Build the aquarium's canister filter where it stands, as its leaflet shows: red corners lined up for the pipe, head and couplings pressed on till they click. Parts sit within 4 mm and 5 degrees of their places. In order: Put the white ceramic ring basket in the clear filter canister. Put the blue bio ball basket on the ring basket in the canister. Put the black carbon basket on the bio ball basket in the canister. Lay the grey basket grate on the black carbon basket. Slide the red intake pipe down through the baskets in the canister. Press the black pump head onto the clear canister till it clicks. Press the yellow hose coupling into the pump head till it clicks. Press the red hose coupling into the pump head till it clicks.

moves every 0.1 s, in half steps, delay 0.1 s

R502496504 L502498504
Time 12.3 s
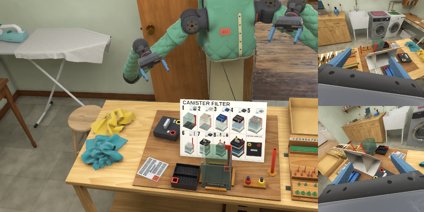C540 R461764618540536416408510461110e403840737 L611727607452543423420514558110e718798660

R502494504 L502494504
R501486502e498486496 L502486504e497494499
R501474502e501474497 L504474503e498484501
R502462504e501462497 L504464503e498472501
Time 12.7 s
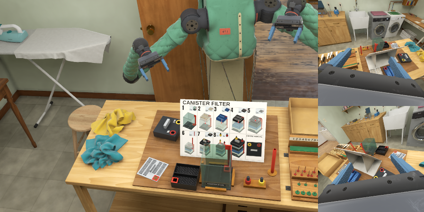C540 R461762618540536416408510461110e403839737 L611725607452543423420514558110e718797660

R505454504e498456496 L502456504e497464499
R504446503e494448492 L502448504e495456496
R501440502e493444490 L502442504e495452494
R501450502e497452495 L502450504e496460497
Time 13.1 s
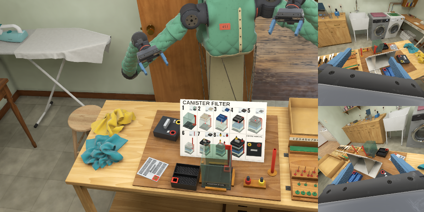C540 R461752618540536416408510461110e402830737 L611715607452543423420514558110e718788660

R502454504e500454496 L504454503e498462501
R502456504e499456498 L504456503e498464501
R502452504e498454496 L504454503e497462499
R502454504e500456496 L502456504e497464499
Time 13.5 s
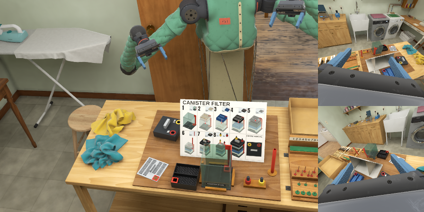C540 R461743618540536416408510461110e402820737 L611706607452543423420514558110e718778659

R504454503e500456496 L502458504e497464499
R503452501e498452496 L502454504e497462499
R501452502e498452496 L502452504e497462499
R502456504e498456496 L502456504e497464499
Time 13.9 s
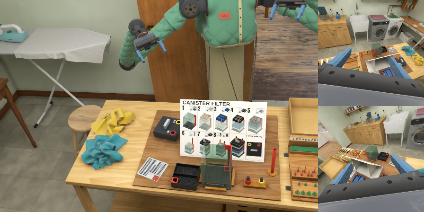C540 R461734618540536416408510461110e402811737 L611697607452543423420514558110e718769659

R502456504e501458497 L504456503e497466499
R504456503e501456497 L504456503e498464501
R504452503e498452496 L504454503e497462499
R502452504e498452496 L502454504e497460499
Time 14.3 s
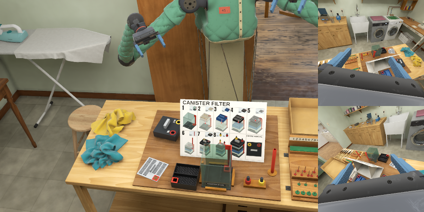C540 R461725618540536416408510461110e402803737 L611688607452543423420514558110e718760659

R502454504e498456496 L502456504e497462499
R502456504e500458496 L502458504e497466499
R502460504e502460499 L504460503e498468501
R502472504e506470504 L504472503e498478505
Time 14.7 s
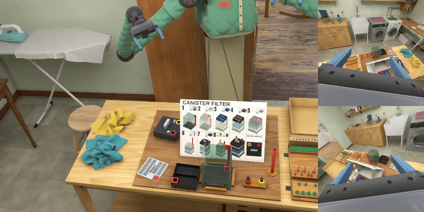C540 R461716618540536416408510461110e402793737 L611679607452543423420514558110e718751659

R504484503 L504484503e500490504
Le498500501
hold
hold
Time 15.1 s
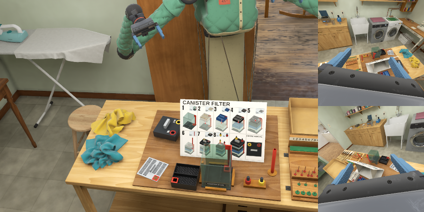C540 R461714618540536416408510461110e403790738 L611677607452543423420514558110e719748660

L502496504
hold
B502504500
B509513500
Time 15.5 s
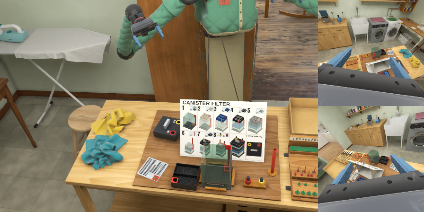C540 R461714618540536416408510461110e403790738 L611677607452543423420514558110e719748660

B517525500
B524536500
B529544499
B533549499
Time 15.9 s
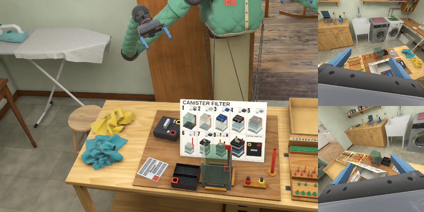C540 R473714611540536416409510461110e412789731 L623677600452543423420515558110e729748656

B533549500
B532547500
B526539500
B520530500
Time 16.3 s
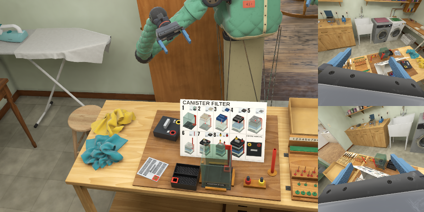C540 R494714598540536416408510461110e433790720 L644677586452543423420514558110e749748642

B511517501
hold
hold
hold
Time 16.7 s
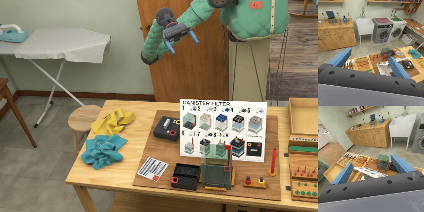C540 R500714595540536415408510461110e442791715 L650677584452542423420514558110e757747636

R502498499
hold
hold
hold
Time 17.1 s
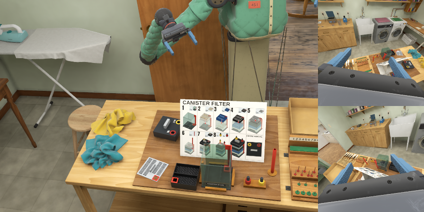C540 R500714594540536416408510461110e442790714 L650677583452543423420514558110e758748637

hold
hold
hold
hold
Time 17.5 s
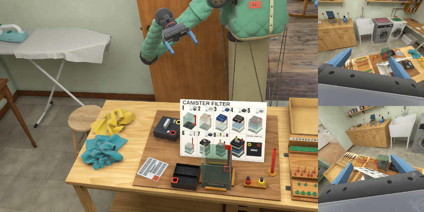C540 R499714595540536416408510461110e442790714 L649677583452543423420514558110e757747636

R505496502
R509498500
R512498501499498503500
R515500499499494503500e500498487
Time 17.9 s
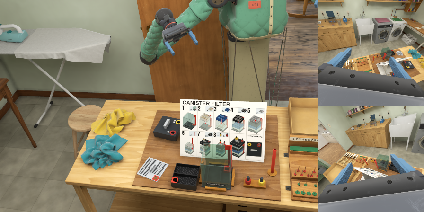C540 R500714594540536416408510461110e442790714 L649677583452543423420514558110e757748637

R519500497500492504500e502498479
R522502495500492504500e503498476 L502498504
R529502494499492507500e502496477
R535506493499490507500e502496474
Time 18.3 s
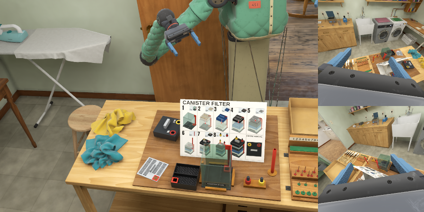C540 R504715593543537418410507456110e442790711 L649677583452543423420514558110e757747637

R538504492499488507500e502494470
R542506490500486509500e504496464
R545506491498484510500e505494461
R549506491497484511500e505494461
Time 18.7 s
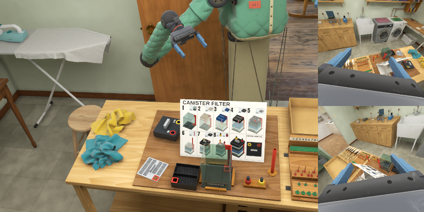C540 R512717590548540422414501448110e443789706 L650677583452543423420514558110e757748637

R554508491497482513500e506494459
R558506490497480513500e508492455
R562508493497478513500e509492452
R564510494497478515500e508490451
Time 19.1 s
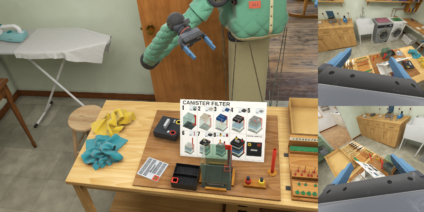C540 R523719588555543428422493437110e444788699 L649677583452543423420514558110e757747637

R568510492495476516500e509488448
R569508494495476516500e511486447
R571512497495474516500e513486446
R572512499496474518500e514484444
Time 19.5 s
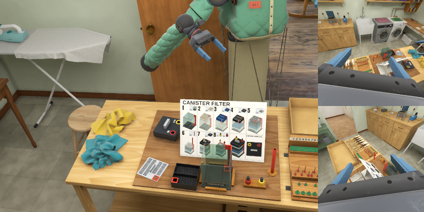C540 R537722585561547436436482425110e445785689 L649677583452543423420514558110e757747637

R572512501494472519500e515482441
R573512503494470519500e515478441
R574516505494470519500e514478444
R575516506493470522500e515474441
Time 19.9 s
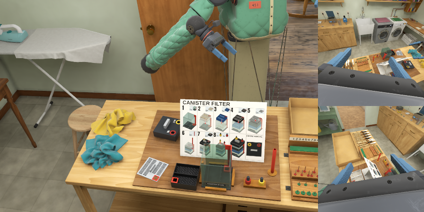C540 R552726585566554448456472415110e447781678 L649677583452543423420514558110e757747637

R572516508491470522500e516474443
R569518512491468522500e516472443
R567520513493468522500e515470445
R564522515493468522500e516468447
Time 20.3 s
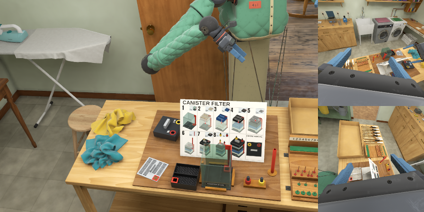C540 R567731586567562460481461410110e449774667 L649677583452543423420514558110e757747637

R562522515491468522500e516464447
R557524518491468522500e515464450
R553526520491466522500e516460449
R549528520493466522500e516456452
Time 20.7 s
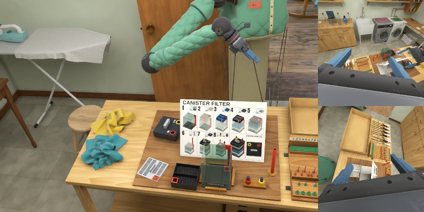C540 R579736589564571471510455411110e451766657 L650677583452543423420514558110e757747637

R543528518493468522500e516460456
R539528518494470523500e516456456
R532530519494470523500e515454459
R525532519494470523500e514454461
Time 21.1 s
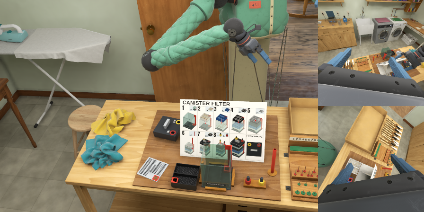C540 R588743592557580482537455419110e453756648 L650677583452543423420514558110e757747637

R521532519496470522500e513454464
R518530518495470521500e512454467
R513530516497472520500e511454469
R506530515498474521500e510454472
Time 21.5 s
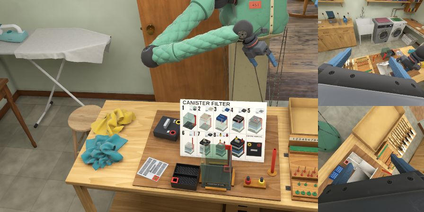C540 R592751596545589491563461433110e455743640 L650677583452543423420514558110e757747636

R500528513498474521500e511452474
R497526513498476519500e509452478
R495526512500476518500e510458479
R490526512500478518500e511458481
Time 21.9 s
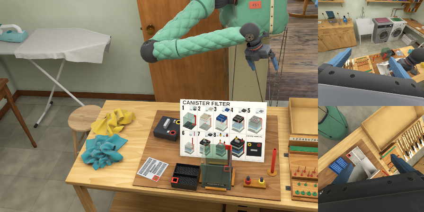C540 R592757598534594496577469444110e456735637 L650677583452543423420514558110e757747636

R488524511500478518500e511462483
R487522509499480516500e506460486
R484520508499482516500e511464486
R480520506501484515500e505462488
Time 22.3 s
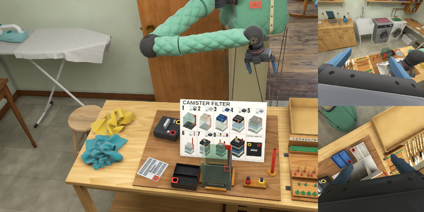C540 R589763599523597501588480457110e457725634 L650677583452543423420514558110e757747637

R482516505502484513500e506464490
R482514505502486513500e506470490
R482510505502488513500e509472491
R482512505501488511500e505476493
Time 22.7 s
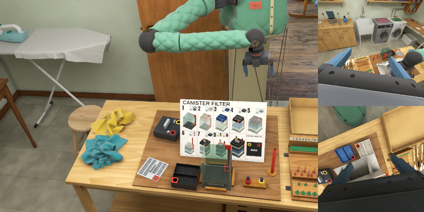C540 R585767600513599504594489467110e457717633 L650677583452543423420514558110e757747636

R481508503501490511500e504472494
R482510505502492508500e506486495
R485502501502492508500e507486492
R487506505501494506500e506490495
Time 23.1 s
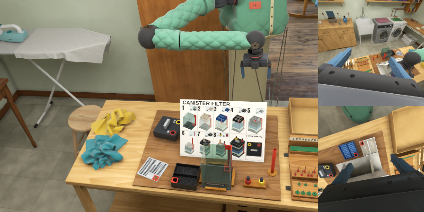C540 R581770600505600506597497475110e457711632 L650677583452543423420514558110e757747636

R490504503500494504500e506492495
R492502502500496504500e506490495 Le501508502
R495500503e510494493
R497498504501498502500
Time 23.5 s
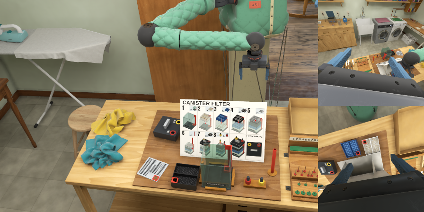C540 R579771600502600506597499478110e457709632 L650677583452543423420514558110e757747637

hold
hold
hold
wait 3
R502496504
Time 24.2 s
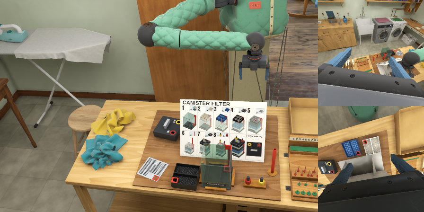C540 R579771600502600507598500478110e457708632 L650677583452543423420514558110e757747636

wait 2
R500510504500500500460
R499530503500500500460
R499560503500500500460
R500586500
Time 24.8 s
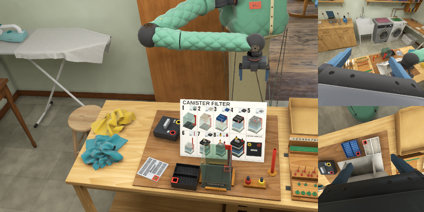C540 R579774600502600507598500478110e458710632 L650677583452543423420514558110e757747636

R500610500498500501460e512550489
R498622501498502501460e513554491
R498626501500502500476e514562493
R498628501e517566494
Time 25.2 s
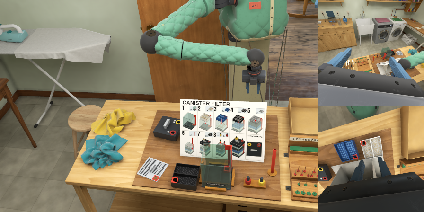C540 R579796600501600507598500478030e459719631 L650677583452543423420514558110e757747636

R499620503e519562493
R499608503
R499588503
R500568504
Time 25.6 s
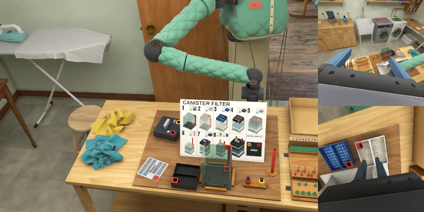C540 R579821600501600508597500478025e462732630 L650677583452543423420514558110e758747637

R502546504
R502528504
R499510503
R499502503498500501500
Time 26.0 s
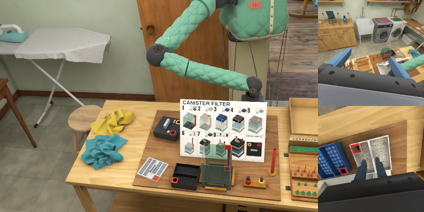C540 R579833600501600507597500478025e463738630 L650677583452543423420514558110e758747637

hold
hold
R503508501
R504520500
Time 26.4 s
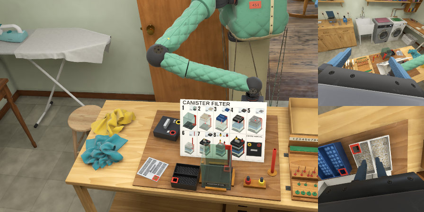C540 R579833600501600507597500478025e463738630 L650677583452543423420514558110e758747637

R504532500
R503538501499498498500
R504532503
R502520504500500500500
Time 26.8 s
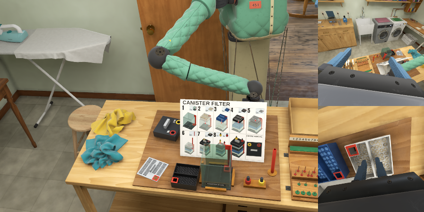C540 R580840600501600507598500478025e465741630 L650677583452543423420514558110e758747637

R501506502
hold
hold
R501498502500500500475
hold
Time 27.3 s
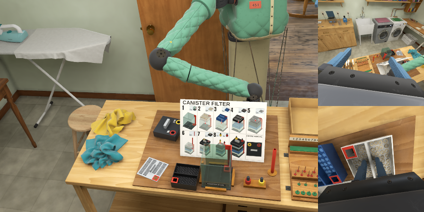C540 R580843600501600507598500478025e466743630 L650677583452543423420514558110e758747637

hold
R499496503
hold
hold
R499494503
